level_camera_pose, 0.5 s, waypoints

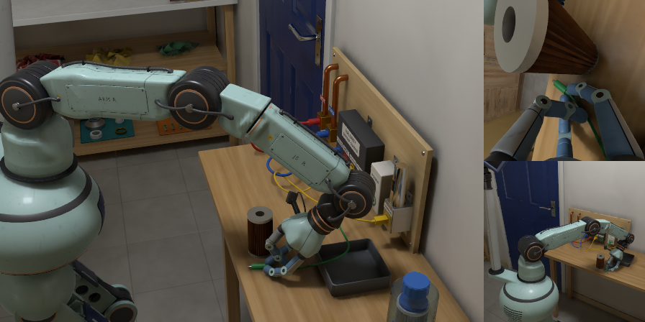R 27 902 1029, -67 74 9, 73 68 -10, 19, tips 0 26 111, 11 7 146, -11 7 146. Base. Camera 920, -2 53 85, 100 3 0
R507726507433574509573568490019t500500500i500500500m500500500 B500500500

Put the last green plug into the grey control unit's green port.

R507726507433574509573568490000i490493500m510493500
